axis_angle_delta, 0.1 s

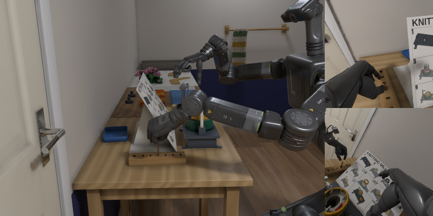R 571 -55 259, 29 21 -94, 87 36 35, 96, tips 15 -12 123, 24 106 124, 6 107 125, -10 40 66, -22 39 60. L 689 282 105, 11 -52 -84, -99 -17 -3, 8, tips 15 -31 124, 15 -64 126, 7 -44 74, -9 -40 66, -21 -40 59. Base. Camera 613 1304 498, 5 -96 -26, -100 -5 -2

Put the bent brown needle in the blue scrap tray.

right position: 0.0 0.0 0.0; thumb: 0.0 0.0 0.0; index: 0.0 0.1 0.0; middle: 0.0 0.0 0.0; ring: 0.0 0.0 0.0; little: 0.0 0.0 0.0
left position: -0.1 -0.4 -1.3; rotation: -0.51 -0.86 -0.03 0.4; gripper: 0.9; thumb: 0.0 0.0 0.0; index: 0.0 0.0 0.0; middle: 0.0 0.0 0.0; ring: 0.0 0.0 0.0; little: 0.0 0.0 -0.1
